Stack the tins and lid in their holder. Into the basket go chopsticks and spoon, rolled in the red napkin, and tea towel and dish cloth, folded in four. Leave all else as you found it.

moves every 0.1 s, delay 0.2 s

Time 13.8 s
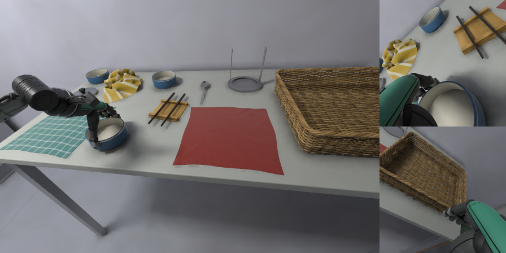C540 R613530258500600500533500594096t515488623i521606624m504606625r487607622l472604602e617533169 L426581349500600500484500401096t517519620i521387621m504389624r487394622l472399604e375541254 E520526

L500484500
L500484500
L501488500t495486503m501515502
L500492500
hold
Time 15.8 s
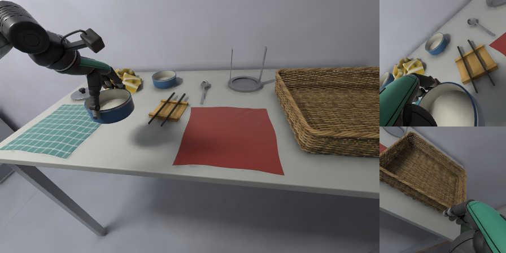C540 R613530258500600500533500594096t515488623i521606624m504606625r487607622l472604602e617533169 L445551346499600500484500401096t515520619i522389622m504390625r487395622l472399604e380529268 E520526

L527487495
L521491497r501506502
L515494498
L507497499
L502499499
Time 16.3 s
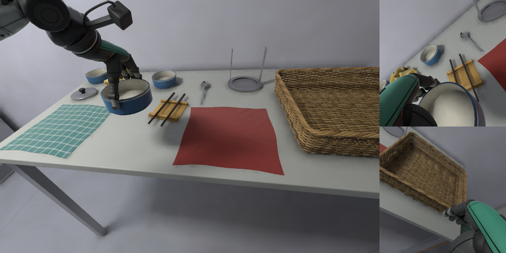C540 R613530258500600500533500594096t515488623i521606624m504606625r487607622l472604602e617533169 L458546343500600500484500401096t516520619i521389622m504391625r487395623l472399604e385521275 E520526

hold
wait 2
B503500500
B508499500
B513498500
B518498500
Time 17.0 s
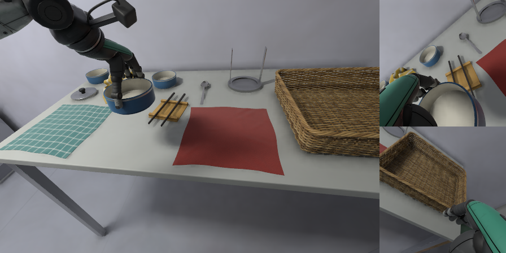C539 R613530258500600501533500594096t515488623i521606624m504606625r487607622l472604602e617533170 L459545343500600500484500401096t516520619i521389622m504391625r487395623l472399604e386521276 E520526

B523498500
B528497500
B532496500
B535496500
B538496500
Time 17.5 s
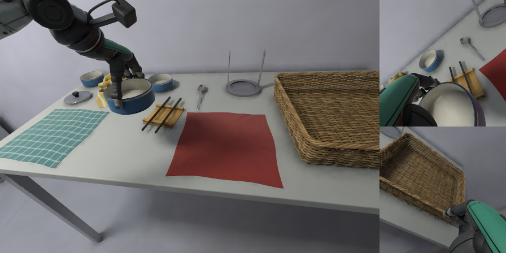C539 R613530258500600500533500594096t515488623i521606624m504606625r487607622l472604602e618533171 L459546343500600500484500401096t516520619i521389622m504391625r487395623l472399604e386521277 E520526

L500499500 B540496500
B542495500
B543495500
Lt495486503i499523506r502506501 B543495500
B543496500
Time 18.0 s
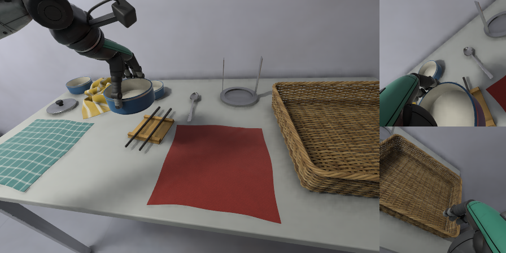C540 R613530258500600500533500594096t515488623i521606624m504606625r487607622l472604602e618533171 L459546343500600500484500401096t516520619i521389622m504391625r487395623l472399604e386521277 E520526

B541496500
B539496500
B536496500
B533496500
B529496500
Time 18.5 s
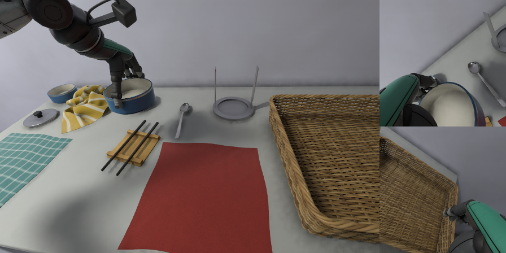C540 R613530258500600500533500594096t515488623i521606624m504606625r487607622l472604602e618533170 L459546343500600500484500401096t516521619i522389622m504391625r488395623l472399604e386521276 E520526

B525497500
B520498500
B515499500
B509499500
hold
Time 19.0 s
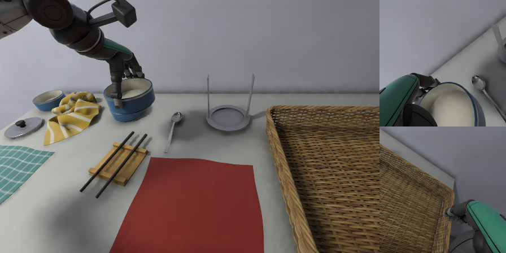C540 R613530258500600500533500594096t515488623i521606624m504606625r487607622l472604602e617533169 L459546343500600500484500401096t516521619i522389622m504391625r488395623l472399604e385521275 E520526

hold
hold
hold
hold
hold
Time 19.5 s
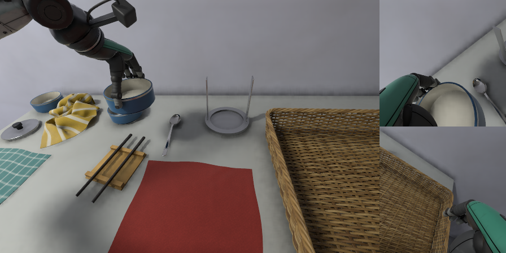C539 R613530258500600500533500594096t515488623i521606624m504606625r487607622l472604602e617533169 L459545343500600500484500401096t516521619i522389622m504391625r488395623l472399604e385521275 E520526

hold
hold
L507495502
L515490506
L523484509
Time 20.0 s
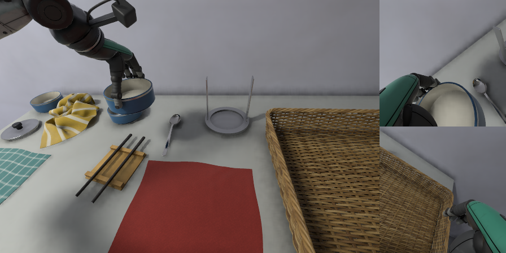C540 R613530258500600500533500594096t515488623i521606624m504606625r487607622l472604602e617533169 L459545343500600500484500401096t516521619i522389622m504391625r488395622l472399604e386520276 E520526

L528482511
L532482512
L534483513
L535488514501500500500
L536493515
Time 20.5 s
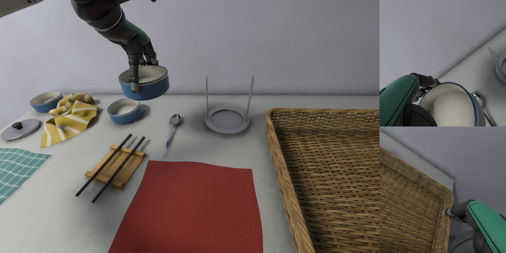C540 R613530258500600500533500594096t515488623i521606624m504606625r487607622l472604602e617533169 L473537349500600499484499401096t516521619i522389622m504391625r488395622l472399604e398508285 E520526

L537496516e532489518
L536497516
L533498514t497486503m501514501r500506501
L528498512
L520498509
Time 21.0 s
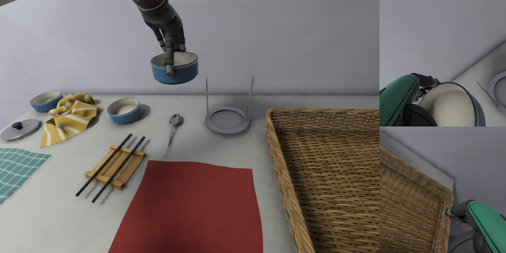C540 R613530258500600500533500594096t515488623i521606624m504606625r487607622l472604602e617533169 L492534357500600500484500401096t516521619i522389622m504391625r488395622l472399604e415501294 E520526

L514499506
L507499503
L502499501
hold
hold
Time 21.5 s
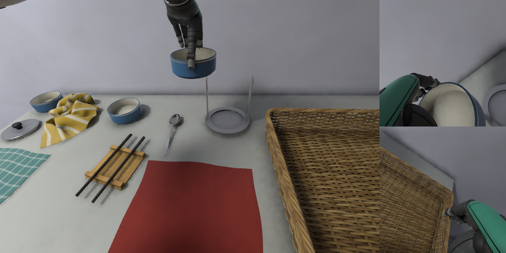C540 R613530258500600500533500594096t515488623i521606624m504606625r487607622l472604602e617533169 L501534361500600500484500401096t516521619i521390622m504391625r487396622l472399604e422499296 E520526

hold
L507500500
L515501500
L523503499501500499500
L527504499
L525504499e519506508
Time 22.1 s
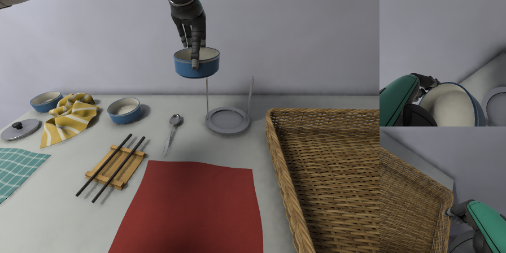C540 R613530258500600500533500594096t515488623i521606624m504606625r487607622l472604602e617533169 L505535361500600500484500401096t516521619i521390622m504391625r487396622l472399604e427499297 E520526

L521503499e516527517
L512502500e509534517
Le504520509
hold
hold
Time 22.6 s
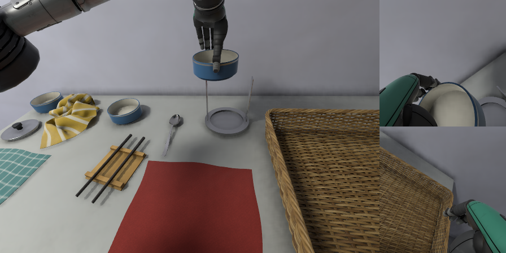C540 R613530258500600500533500594096t515488623i521606624m504606625r487607622l472604602e617533169 L515536361501600501484501401096t516521619i521390622m504391625r487396622l472399604e434508303 E520526

hold
hold
L498500500t495486503i498523506r502505501 B500500499
L494499501500499500500 B500500496
L490499501500498500500 B500500492
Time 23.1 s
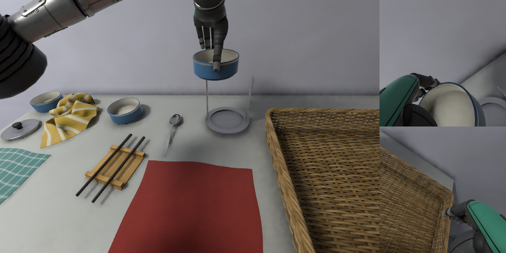C540 R613530258500600500533500594096t515488623i521606624m504606625r487607622l472604602e617533169 L515536361501600501484501401096t516521619i521390622m504391625r487396622l472399604e433508303 E520526

L485499501500497500500 B500500488
L481499502500497500500 B500500484
L479499502500496500500 B500500481
L478499502500496500500 B500500480
L477498501500496500500 B500500480
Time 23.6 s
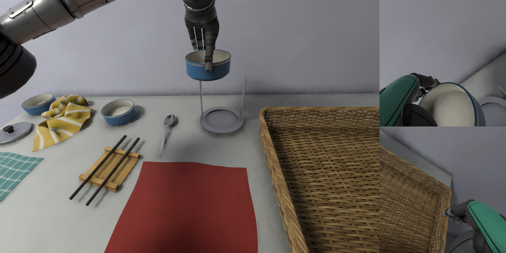C540 R613530258500600500533500594096t515488623i521606624m504606625r487607622l472604602e617533168 L508537362501600501489501401096t516521619i521389622m504391625r488396622l472399604e428508302 E520526

L478499501500496500500 B500500481
L482499500500497500500 B500500483
L485499500500498500500e489506498 B500500486
L490499500e493505499 B500500491
L495500500500499500500 B500500495
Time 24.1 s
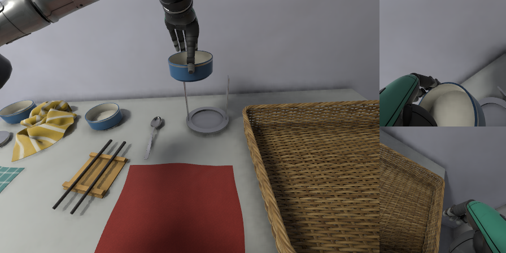C540 R613530258500600500533500594096t515488623i521606624m504606625r487607622l472604602e617533168 L497536362501600502495502400096t516521619i521389622m504391625r488396622l472399604e420510300 E520526

hold
hold
hold
L503500500
L507500501
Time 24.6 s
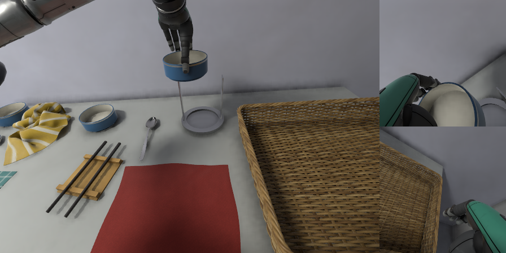C540 R613530258500600500533500594096t515488623i521606624m504606625r487607622l472604602e617533169 L495536362501600502496502400096t516521619i521389622m504391625r488396622l472399604e419510300 E520526

L512501501
L515502501
L516503502501500500500
L516502502
L512501501
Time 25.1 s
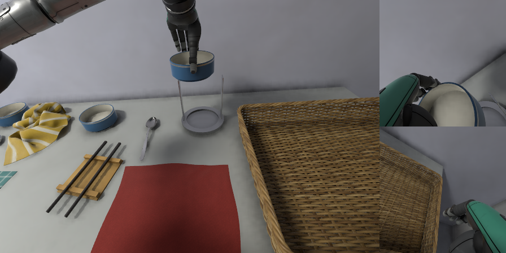C540 R613530258500600500533500594096t515488623i521606624m504606625r487607622l472604602e617533169 L501537363501600502496502400096t516521619i521389622m504391625r488396622l472399604e424509301 E520526

L507500500
L503500500500500499500
L501499500
hold
hold
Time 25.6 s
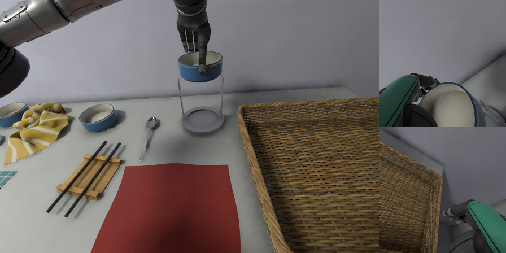C540 R613530258500600500533500594096t515488623i521606624m504606625r487607622l472604602e617533169 L505538364502600502497502400096t516521619i521389622m504391625r488396622l472399604e427509302 E520526

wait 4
L500498499
hold
hold
hold
L499505500
L498511500t497486503i499524506r501505501
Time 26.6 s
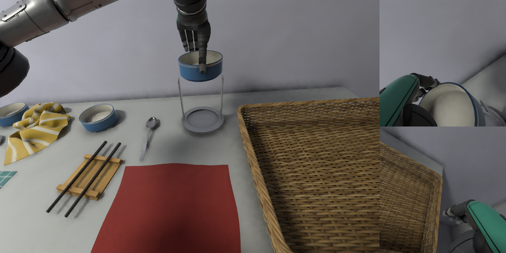C540 R613530258500600500533500594096t515488623i521606624m504606625r487607622l472604602e617533169 L505538364502600502497502400096t516521619i521389622m504391625r488396622l472399604e427509302 E520526

L498516500e497499499
L499520500
L500522499
L500524499
L500525500
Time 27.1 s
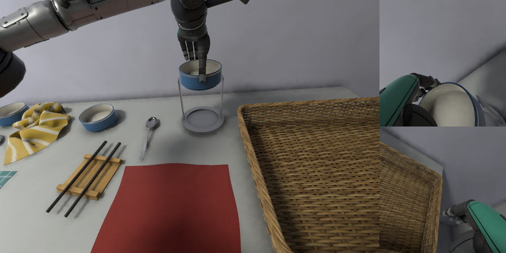C540 R613530258500600500533500594096t515488623i521606624m504606625r487607622l472604602e617533169 L505547364502600502497502400096t516521619i522390622m505391625r488396622l472399604e425510302 E520526

L500525500
L500525499e499501499
L500524499
L499523499
L499524500
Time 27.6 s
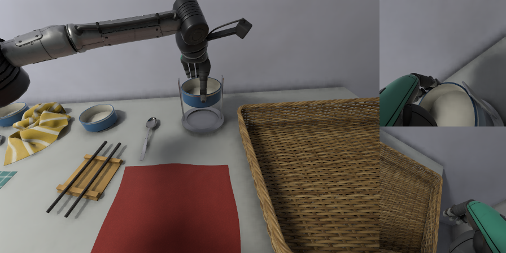C540 R613530258500600500533500594096t515488623i521606624m504606625r487607622l472604602e617533169 L505561364502600502497502400096t516521619i522390622m505391625r488396622l472399604e424513303 E520526

L500521500
L500518500
L500513500
L499509499
L500504499
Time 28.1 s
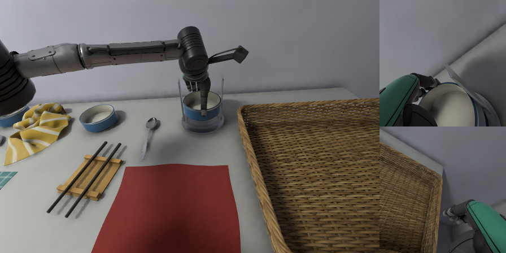C540 R613530258500600500533500594096t515488623i521606624m504606625r487607622l472604602e617533169 L505572364502600502497502400096t516521619i522390622m505391625r488396622l472399604e424516303 E520526

hold
L500499500
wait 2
L500501500
L500503500
L500505500
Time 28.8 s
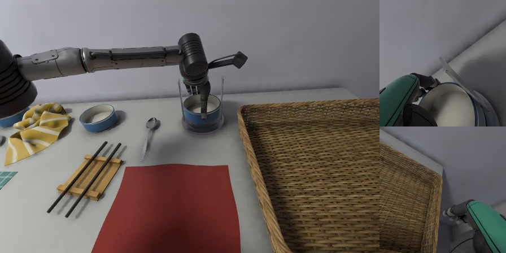C540 R613530258500600500533500594096t515488623i521606624m504606625r487607622l472604602e617533169 L505573364502600502497502400096t516521619i522390622m505391625r488396622l472399604e424517304 E520526

L500506500
L500508500
L500508500
L500508500
L500506499
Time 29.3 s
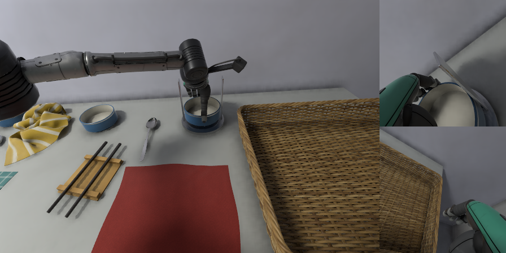C540 R613530258500600500533500594096t515488623i521606624m504606625r487607622l472604602e617533169 L505577364502600502497502400096t516521619i522390622m505391625r488396622l472399604e425518304 E520526

L500504499
L500502500
hold
hold
hold
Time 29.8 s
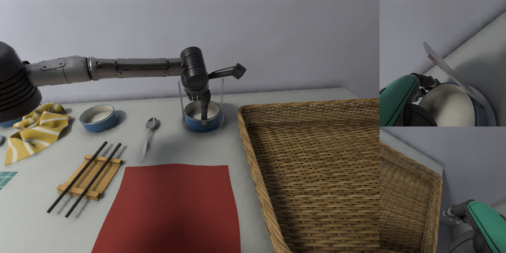C540 R613530258500600500533500594096t515488623i521606624m504606625r487607622l472604602e617533169 L505580364502600502497502400096t516521619i522390622m505391625r488396622l472399604e425519304 E520526

L500501499
L500502499
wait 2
Lt499492503i499512504m500507501r501503501
Lt500501500i500501500m500501500r500501500
Lt500501499i500499499m500499499r500499500l500499499
Lt500501499i500499499m500499499r500498499l500498499
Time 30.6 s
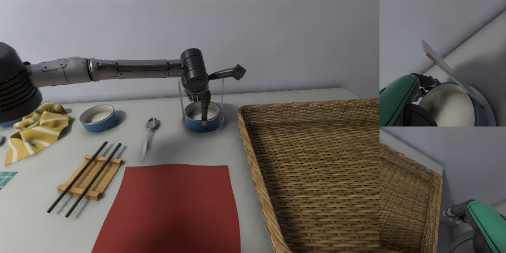C539 R613530258500600500533500594096t515488623i521606624m504606625r487607622l472604602e617533169 L505580364502600502497502400096t516522619i522389622m504391625r488395622l472399604e425519304 E520526

L500500500t499501499i500498499m500498499r500498499l500497498
Lt498502499i500498499m500498499r500497498l500496498
Lt500507495i500491494m500490493r500490494l500489493
Lt501512489i499490492m500489491r500482488l499484488
Lt499510491i499488490m500484486r500481486l498484485
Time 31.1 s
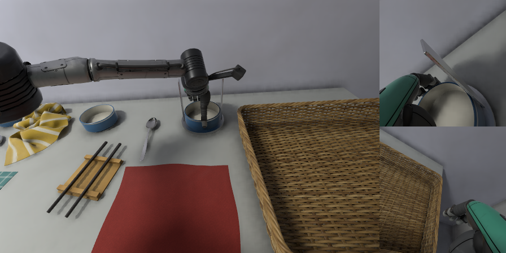C539 R613530258500600500533500594096t515488623i521606624m504606625r487607622l472604602e617533169 L505581364502600502497502400096t515525617i522386620m504387623r487392620l472395601e425519304 E520526

Lt499504495i500490491
Lt499501498i500493494r500493494l499495495
Li500497497l499497496
Lr500498499l499496495
L500499500
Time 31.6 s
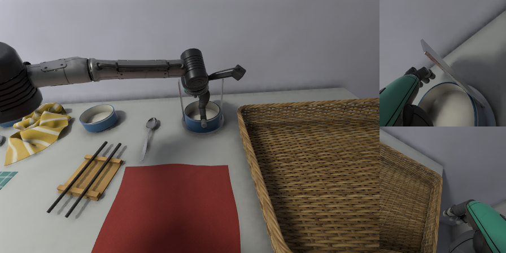C540 R613530258500600500533500594096t515488623i521606624m504606625r487607622l472604602e617533169 L505581364502600502497502400096t515536607i521370607m504370608r487371605l470378587e425519304 E520526

hold
L500498500
hold
hold
hold
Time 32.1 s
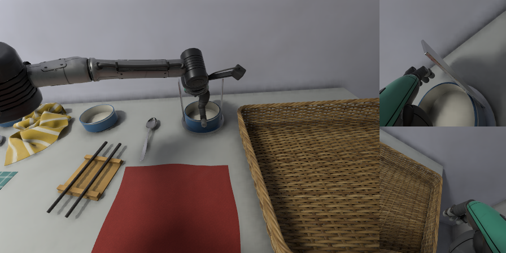C540 R613530258500600500533500594096t515488623i521606624m504606625r487607622l472604602e617533169 L505580364502600502497502400096t515536606i521370607m504370608r487369605l469375583e425519304 E520526

L500495499
L500489499500500501500
L500482500
L500478500499500501500
L500476500
L500477500499500501500
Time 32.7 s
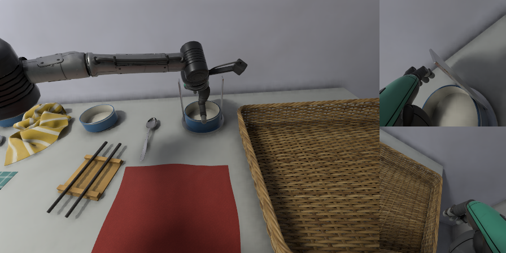C540 R613530258500600500533500594096t515488623i521606624m504606625r487607622l472604602e617533169 L505575364501600502497502400096t515536606i521370607m504370608r487369605l469375583e425516304 E520526

L500483500
L500489500
L500494500
L500497500499500500500
hold
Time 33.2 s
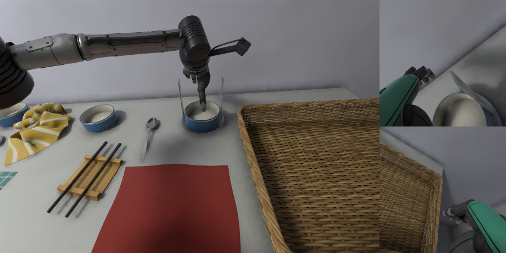C539 R613530258500600500533500594096t515488623i521606624m504606625r487607622l472604602e617533169 L505566364500600501497501400096t515536606i521370607m504370608r487369605l469375583e426513303 E520526

hold
L499488500
L499475500
L500463500
L499459499
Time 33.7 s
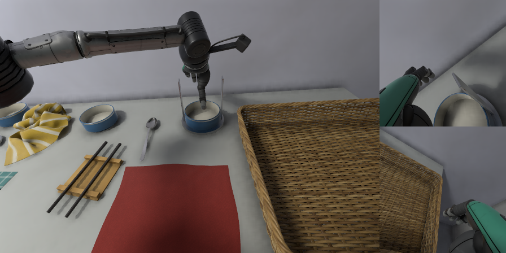C540 R613530258500600500533500594096t515488623i521606624m504606625r487607622l472604602e617533169 L505562364500600500497500400096t515536606i521370607m504370608r487369605l469375583e426511302 E520526

L493460499e497490495
L484465499
L468473501
L455480502
L449492502
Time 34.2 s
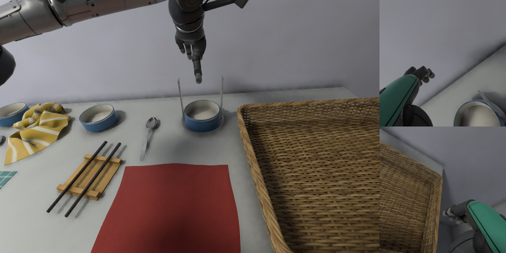C540 R613530258500600500533500594096t515488623i521606624m504606625r487607622l472604602e617533169 L500542364500600500496500400096t515536606i521370607m504370608r487369605l469375583e421505299 E520526

L449500503
L450506504e466516486
L451507504e468518485
L450509504e470517483
L450508504e473517483
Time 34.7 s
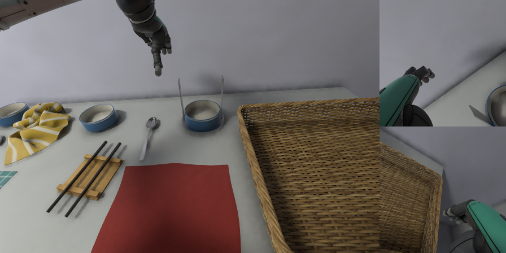C540 R613530258500600500533500594096t515488623i521606624m504606625r487607622l472604602e617533169 L473541365500600500496500400096t515536606i521370607m504370608r487369605l469375583e403511291 E520526

L450509504
L450510504
L451511504
L453513504
L455518504
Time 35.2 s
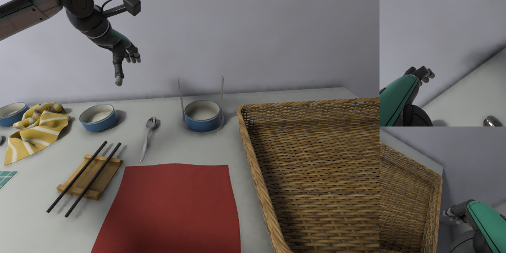C540 R613530258500600500533500594096t515488623i521606624m504606625r487607622l472604602e617533169 L447546368501600500496500400096t515536606i521370607m504370608r487369605l469375583e389520281 E520526

L456522503
L457525503
L459526503
L463525502
L469522501
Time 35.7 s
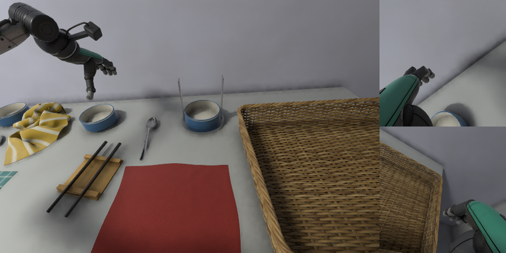C540 R613530258500600500533500594096t515488623i521606624m504606625r487607622l472604602e617533169 L423557370501600500496500400096t515536606i521370607m504370608r487369605l469375583e382528271 E520526

L477517501
L484511501
L492505501
L497502500
L500500500
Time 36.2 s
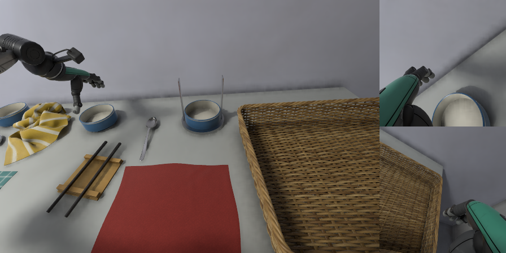C540 R613530258500600500533500594096t515488623i521606624m504606625r487607622l472604602e617533169 L410566371501600500496500400096t515536606i521370607m504370608r487369605l469375583e380532268 E520526

hold
hold
hold
L500504500
L500510500
L500518501
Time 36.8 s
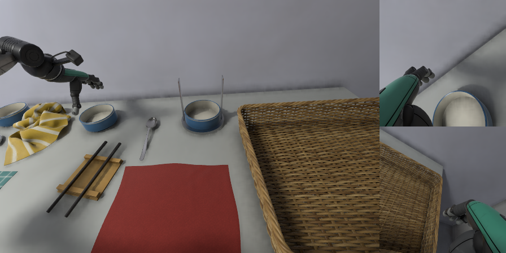C540 R613530258500600500533500594096t515488623i521606624m504606625r487607622l472604602e617533169 L410567371500600500497500400096t515536606i521370607m504370608r487369605l469375583e380532267 E520526

L500522501
L500524501
L500523501
L500518501
L500511500
